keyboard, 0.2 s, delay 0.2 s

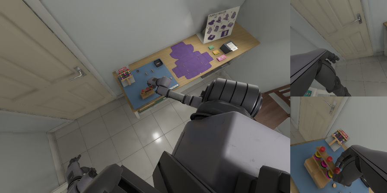R 59 876 389, 1 100 0, -76 1 65, 24, tips 15 28 124, 22 66 125, 5 66 125, -11 40 66, -27 38 60. L -346 696 -182, 0 100 0, 86 0 -51, 96, tips 15 12 123, 26 -105 124, 5 -106 125, -16 -106 122, -40 -102 103. Base. Camera 1861, 0 95 31, 100 0 0

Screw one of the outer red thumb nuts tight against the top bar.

R> d1 q20
